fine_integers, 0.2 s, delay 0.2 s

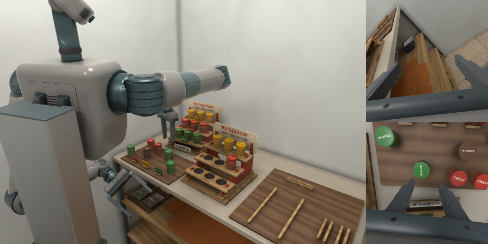R 586 -58 1016, -1 0 -100, 43 90 -1, 58. L 209 -79 869, -15 -88 -44, -78 38 -50, 128. Base. Camera -537 -611 1629, 85 35 -38, 37 -93 -2
58575,-5815,101578,-6889,-30584,79,5793,20929,-7887,86896,8933,-20841,11869,12800,0,0,0

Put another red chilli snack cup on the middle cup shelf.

61168,2548,99371,-8278,-30277,-30,5793,20926,-7837,86901,8929,-20821,11875,12800,7,8,-2
